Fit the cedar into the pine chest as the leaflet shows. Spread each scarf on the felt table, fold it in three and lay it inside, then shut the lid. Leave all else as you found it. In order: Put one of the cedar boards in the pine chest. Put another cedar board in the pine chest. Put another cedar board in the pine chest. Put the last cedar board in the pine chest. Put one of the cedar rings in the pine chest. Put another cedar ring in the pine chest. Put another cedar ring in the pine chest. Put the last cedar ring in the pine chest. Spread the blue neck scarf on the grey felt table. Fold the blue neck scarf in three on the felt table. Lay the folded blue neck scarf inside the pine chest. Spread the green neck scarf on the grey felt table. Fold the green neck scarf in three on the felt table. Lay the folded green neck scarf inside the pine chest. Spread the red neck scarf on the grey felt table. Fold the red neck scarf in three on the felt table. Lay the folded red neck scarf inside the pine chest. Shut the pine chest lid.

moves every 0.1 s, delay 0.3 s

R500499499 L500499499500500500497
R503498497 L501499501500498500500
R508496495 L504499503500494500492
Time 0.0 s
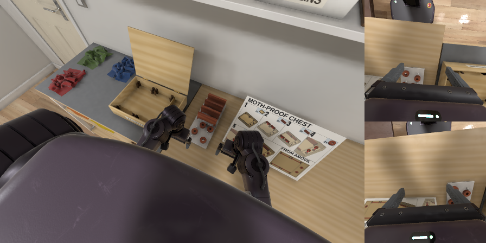C561 R553669294500600500411500546110e552624204 L493667314500600500411500546110e444620239 E527561

R514494491 L507499506500490500500
R519493488 L509498509500486500500
R516494490 L507498508500488500500
R507497495e492500499 L503499503500494500500
Re489500503
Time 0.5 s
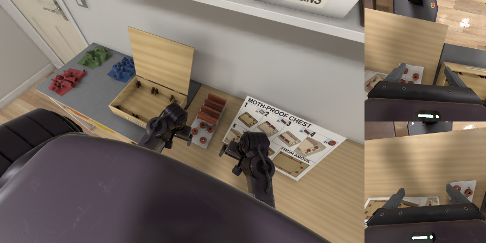C561 R557667291500600500411500546110e552624202 L495667317500600500407500536102e445621242 E527561

Re489500504
R501498498 L500499500501499500495
R510496493e491499501 L504499505501493500500
R518493489 L509498509500486500489
R515494491 L511498511500483500500
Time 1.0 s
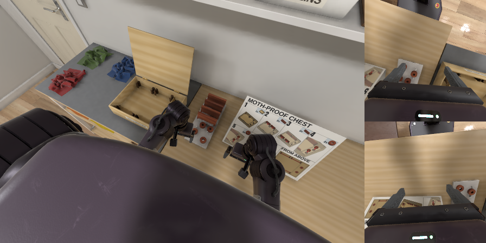C561 R561666289500600500411500546110e547624201 L497666318500600500404500527102e446622245 E527561

L510498511500484500500
R501499498 L506499506500491500500
hold
hold
hold
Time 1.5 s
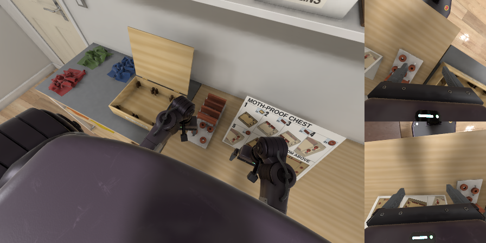C561 R566664286500600500411500546110e543623201 L501666324500600500400500503091e447623251 E527561

hold
L500499500
L501499501500497500497
L503499503500494500500
L506499507500490500500
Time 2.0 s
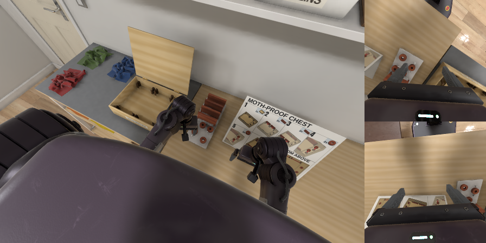C561 R566664286500600500411500546110e543623200 L501666324500600500400500502091e448623252 E527561

L510499510500485500494
L511499512500482500489
L511499513501482499500
L511499512501482499494
L511499512500482500500
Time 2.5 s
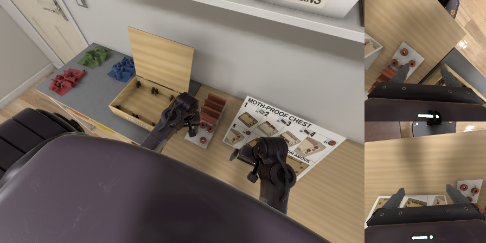C561 R566664286500600500411500546110e544623200 L505666328500600499401499483077e450624256 E527561

L511499512500482500495
L511499512500482500500
L512499512501482500494
L512499512501482500500
L511499512500482500495
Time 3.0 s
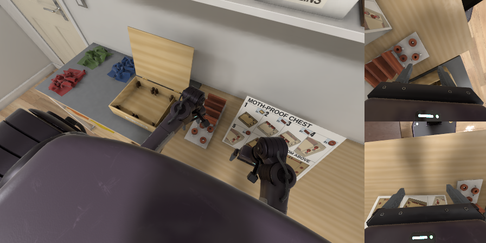C561 R566664286500600500411500546110e543623200 L511666335500600500413500451066e454624265 E527561

L511499512500482499500
L511499513501482499494
L511499512501482500500
L510499510500484500497
L508499508500488500500
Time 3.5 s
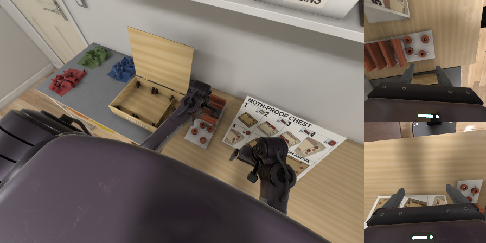C561 R566664286500600500411500546110e543623200 L517666342500600500435500424049e459623273 E527561

L505498505500492500500
hold
hold
hold
L499500499
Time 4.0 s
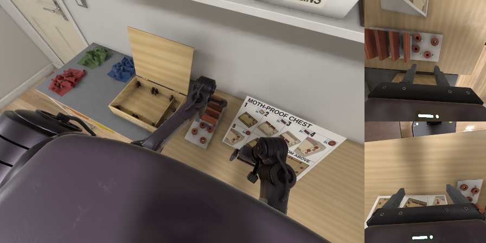C561 R566664286500600500411500546110e543623200 L522665347500600500455500411046e463621279 E527561

hold
L499500499
hold
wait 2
R499499500501499500500
R497500501502497500500 L499499499
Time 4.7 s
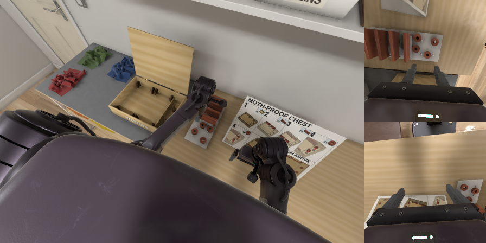C561 R566664286500600500411500546110e543623200 L522665347500600500455500411046e463621279 E527561

R495500502504494500500
R492499504506491500500e500499493
R490498506508488500500e501499490
R502500503507489499500e501499492
R523503496503492497500
R539505490500493496500e504500500
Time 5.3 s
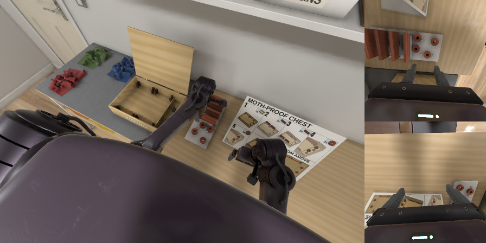C561 R564664287500600506408497538110e543623198 L521665347500600500455500411046e463621279 E527561

R547505487499493495500
R553504482499493494500
R560504474497494493500e508501500
R568504464494496494500e512502501
R573502454493498495500e512502503
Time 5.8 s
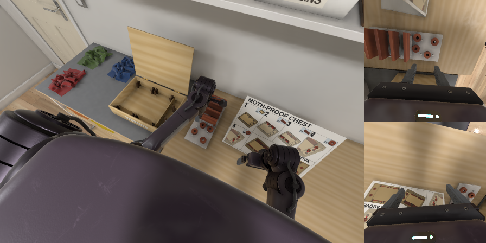C561 R578666285503599511402501521110e544622195 L521665347500600500454500411046e463621279 E527561

R571500446492499496500e511501504
R567499439492498497500e512501503
R560497433493498498500e512501502
R552496428493499500500e511501502
R544495424494499501500e511501501
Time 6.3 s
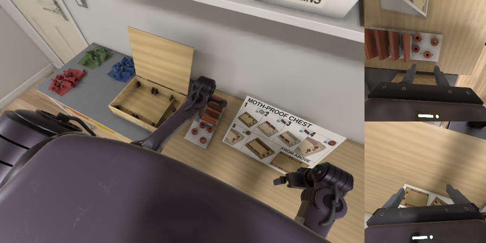C561 R614668264512599501402512514110e547623197 L521665347500600500455500411046e463621279 E527561

R535495422496499502500e510500500
R526495422497499502500e509500500
R517495424497499503500e509500500
R508496426498499503500e508500499
R500498430500499503500e506500499
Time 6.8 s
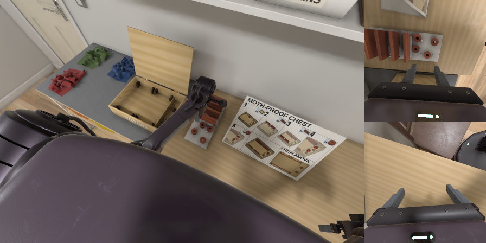C561 R642667225510599491401511509110e551624200 L521665347500600500454500411046e463621279 E527561

R494499436501499503500e506500500
R489500443502499503500e505500500
R485500449502499503500e504499499
R483501456503499502500e503499499
R483502462503499501500e503500500
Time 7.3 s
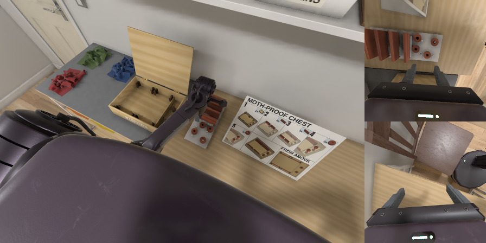C561 R646666187504600491400505506110e554624201 L521665347500600500454500411046e463621280 E527561

R483503468503500501500e502500500
R484502475502500501500
R486502481502499501500
R489502486
R493501491501500500500
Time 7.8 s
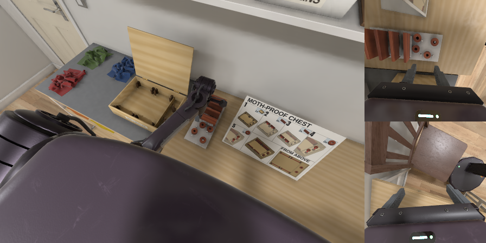C561 R637667163501600498400501505110e556624202 L521665347500600500454500411046e463621280 E527561

R496500496
hold
R498499499
hold
hold
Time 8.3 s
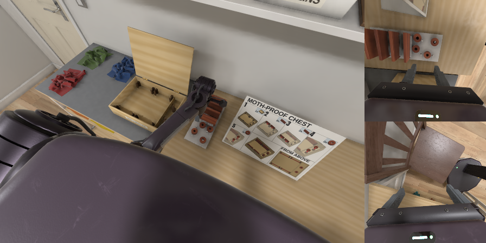C561 R633668157500600500400500504110e557624203 L521665347500600500454500411046e463621280 E527561

hold
hold
R498498500
hold
R498499499
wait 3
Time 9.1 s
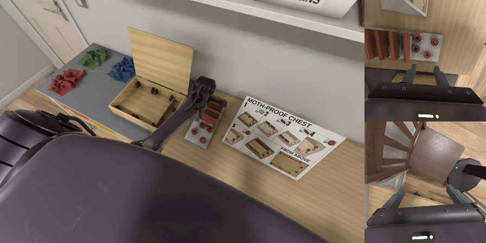C561 R633668157500600500400500504110e556624203 L521665347500600500454500411046e463621280 E527561

L498499499 B500500499
L496499500 B500500497
L494500501500499499500 B500500495
L492500501500498499500 B500500493
L491499500501498500500 B500500492
L490499501500498500500 B500500490
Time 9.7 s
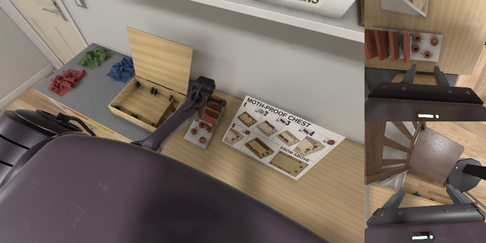C561 R633668157500600500400500504110e556624203 L520665347500600500455500411046e462621280 E527561

L488500501500498500500 B500500488
L487500502500497500500 B500500486
L485500502500497500500 B500500484
L483499502500497500500 B500500483
L482499502500496500500 B500500482
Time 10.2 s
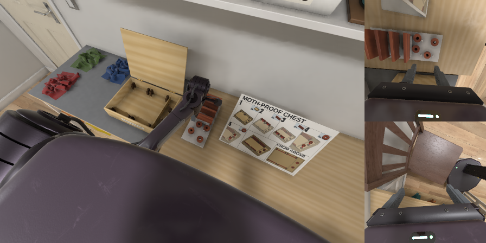C561 R633668157500600500400500504110e557624203 L516665348500600500458500409046e460622278 E527561

L482500502500496500500 B500500481
L481500501500496500500 B500500479
L479499501500496500500 B500500478
L479499501500496500500 B500500478
L478500501500495500500 B500500477
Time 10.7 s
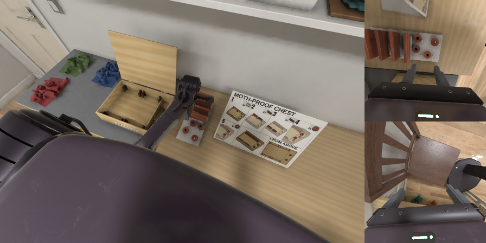C561 R633668157500600500400500504110e557624203 L506665349500600500466500406046e456623276 E527561

L478500500500495500500 B500500477
L478500500500495500500 B500500476
L478500499500495500500 B500500476
L478499499500496500500 B500500476
L478499499500496500500 B500500477
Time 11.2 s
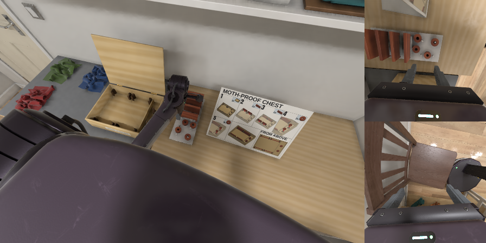C561 R633668157500600500400500504110e557624204 L496665350500600500473501404046e452623273 E527561

L478500499500495501500 B500500477
L478500498500495501500 B500500477
L479500498500496500500 B500500477
L480500498500496500500 B500500478
L481500497500496500500 B500500480
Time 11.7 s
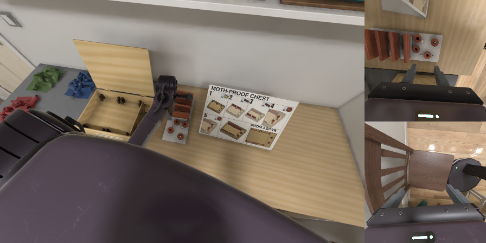C561 R633668157500600500400500504110e557624204 L484665350500600500482500402046e448624269 E527561

L482499497500496500500 B500500481
L483500497500496500500 B500500482
L484500498500497500500 B500500483
L486500498500497500500 B500500485
L487500497500497500500 B500500486
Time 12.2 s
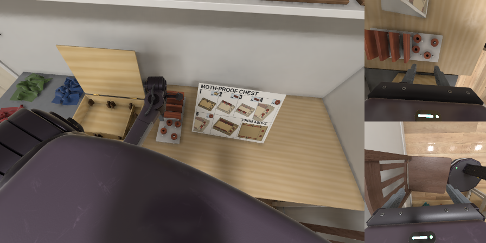C561 R633668157500600500400500504110e557624204 L475665348500600500489500401046e445624265 E527561

L488500497500498500500 B500500488
L490499498500498500500 B500500490
L492499498 B500500491
L493500498500499500500 B500500493
L495500499 B500500495
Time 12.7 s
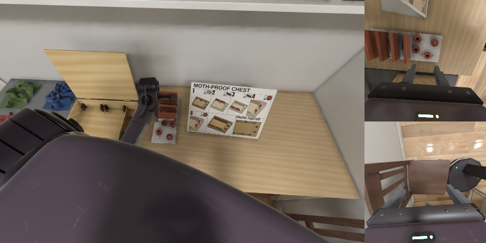C561 R633668157500600500400500504110e557624203 L468665347500600500494500400046e444624262 E527561

L497500499
hold
hold
L500501508
L501502517500500500497
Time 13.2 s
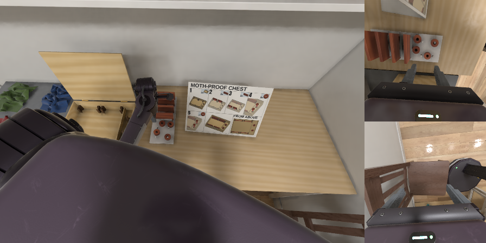C561 R633668157500600500400500504110e557624203 L466665347500600500496500400046e444624262 E527561

L502504527
L503506534
L503506537500500499497
L503506537500500499495
L504506537501500500500
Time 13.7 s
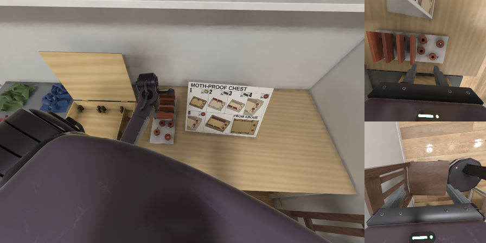C561 R633668157500600500400500504110e557624203 L467667356500600500496500400043e447624268 E527561

L503505537
L503505537
L503506537501501500495
L503506537
L503505536
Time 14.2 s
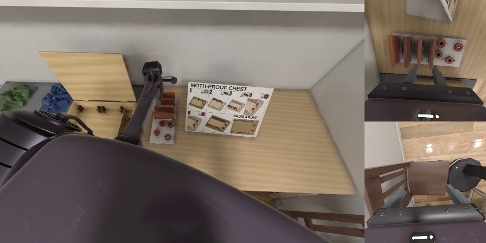C561 R633668157500600500400500504110e557624203 L469671377500600500496500400038e455620287 E527561

L503504529
L502502520
L500500510
hold
L499500499500500499500
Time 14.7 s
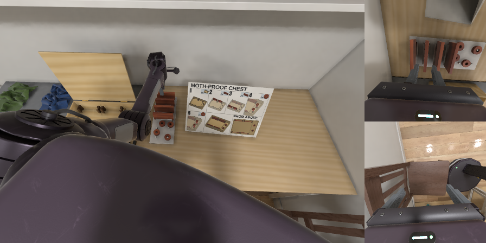C561 R633668157500600500400500504110e557624202 L471674394500600500495500400033e461610305 E527561

hold
hold
hold
hold
R499500499
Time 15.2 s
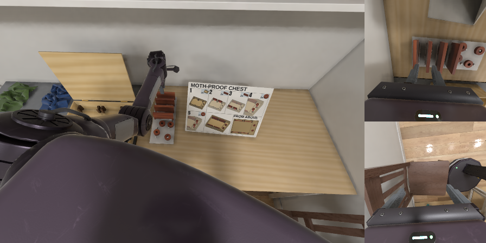C561 R633668157500600500400500504110e557624203 L471674397500600500495500400033e462608308 E527561

R499502499
R499504499e500505500 L499499499e499505500
R499507500e500509499 Le498509500
R499509500e500511499 Le499511500
R499510499e500512500 L499498499e499511501
R499513499e500514500 Le499513501
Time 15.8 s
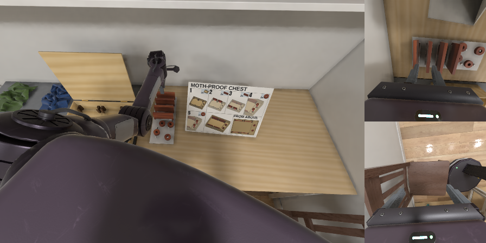C561 R633668157500600500400500504110e557624203 L471673397501600500495500400033e461608308 E527561

R499515499e500515500 Le498515501
R499517499e500517499 Le498516502
R499518500e500519499 Le498517503
R500519500e500520500 Le497518503
R499520499e500520500 Le497518503
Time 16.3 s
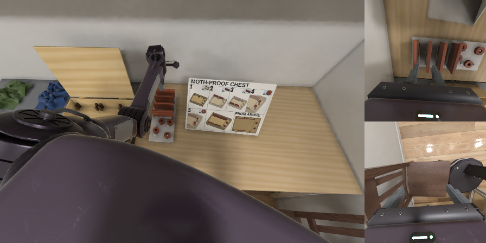C561 R633668157500600500400500504110e557624203 L471666396500600500495500400033e460608307 E527561

R499520499e500520500 Le497518504
R499521499e500521500 Le498518504
R499521500e500521500 Le498518504
R499521500e500521500 Le498517505
R500521499e500521500 L499499500e498517505
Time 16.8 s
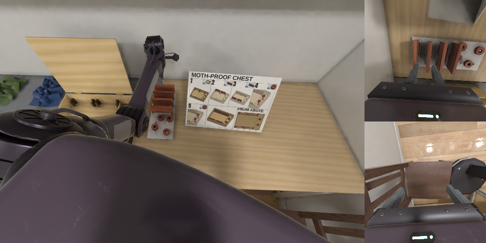C561 R633668157500600500400500504110e557624203 L471656396500600500495500400033e459608308 E527561

R499520499e500521500 Le498517505
R499518499e500521499 Le498516506
R499517500e500521499 Le498516506
R500516500e500518499 Le498514505
R499515499e500515499 L499500499e499511505
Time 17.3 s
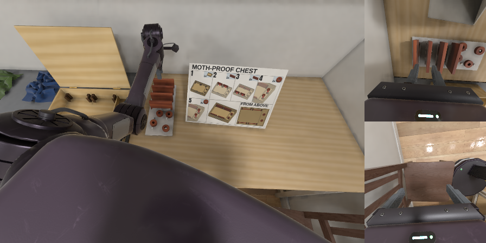C561 R633669157500600500400500504110e557624203 L471644397500600500495500400033e457607310 E527561

R499512499e500512499 Le499509504
R499510499e500511500 Le500508504
R500508499e500509500
R500506499e500506500
R499504500e500503500
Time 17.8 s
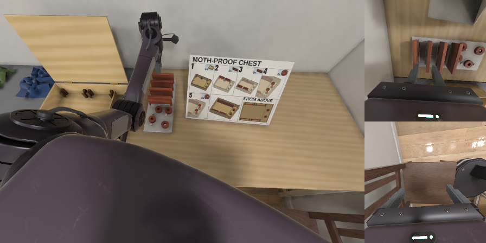C561 R633668157500600500400500504110e557624203 L471635396500600500495500400033e456605312 E527561

hold
R499500499
hold
hold
L501506506
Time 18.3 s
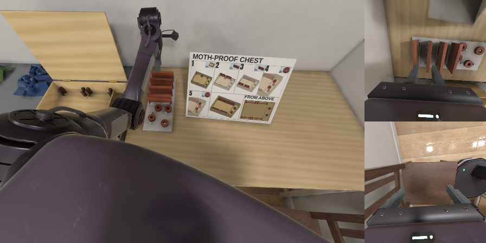C561 R633668157500600500400500504110e557624203 L471631397500600500495500400033e456604313 E527561

L502512514
L503518520
L503523521501499500500
L502523514
L500520506
L499518501
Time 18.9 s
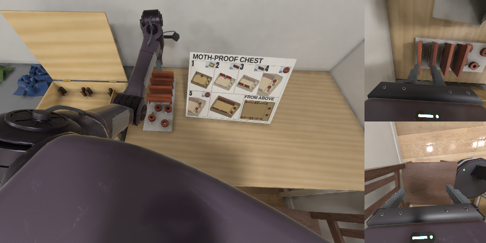C561 R633668157500600500400500504110e557624203 L472638403500600499495500400033e460600317 E527561

L499519500
L500516499
L500511499
L499506499
hold
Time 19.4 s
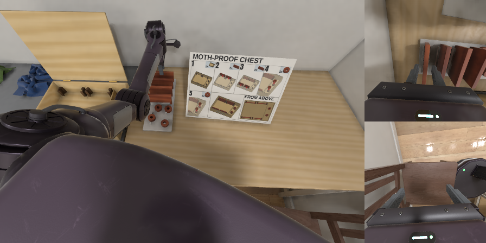C561 R633668157500600500400500504110e557624203 L473648406500600500496500400033e461599317 E527561

hold
L500499499500500500467
hold
hold
hold
hold
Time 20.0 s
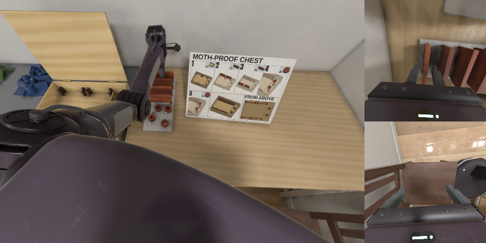C561 R633668157500600500400500504110e557624203 L473652406500600500496500400033e461599317 E527561

hold
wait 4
L499498500
hold
hold
hold
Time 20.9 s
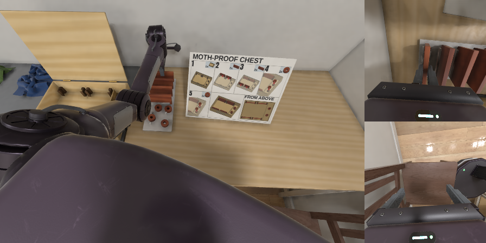C561 R633668157500600500400500504110e557624203 L473652406500600500496500400011e461599317 E527561

L499493499
L499487498
L499480499
L499474498
L499469497501500500500
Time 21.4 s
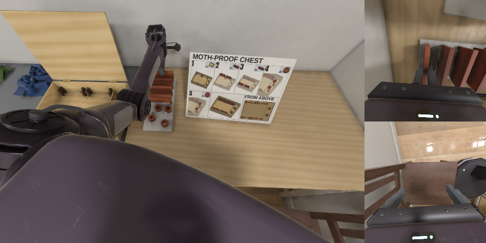C561 R633668157500600500400500504110e557624203 L473650406500600500496500400011e461599317 E527561

L498467495503500500500
L495467489506500500500
L493470483507500499500
L489481473506500499500
L485491466505500500500
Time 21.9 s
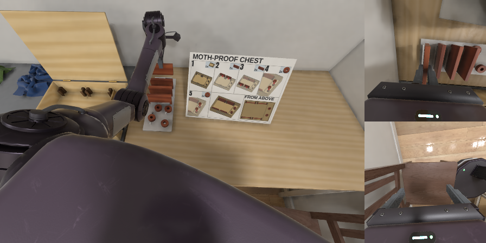C561 R633668157500600500400500504110e557624203 L473636405500600503496503400011e459600317 E527561

L482497462504500500500
L481499461504500500500
L481501462504500500500
L480501463504500500500
L476501468503500500500e489513467
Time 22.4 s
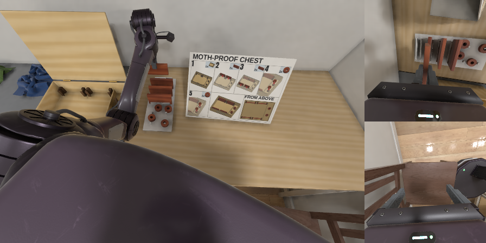C561 R633668157500600500400500504110e557624203 L467627391501599515496515401011e450611304 E527561

L471501475502500500500
L465501483
L460501490
L457501494
L456501496
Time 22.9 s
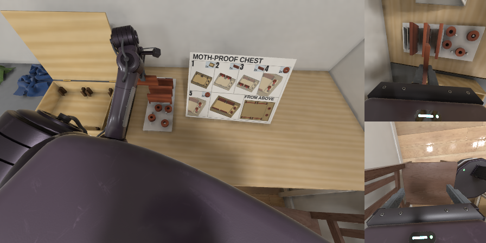C561 R633668157500600500400500504110e557624203 L455627373501598522495522403011e442620286 E527561

L456500497
L456500498
L457500499
L456501501499499500500
L456501502498500501500
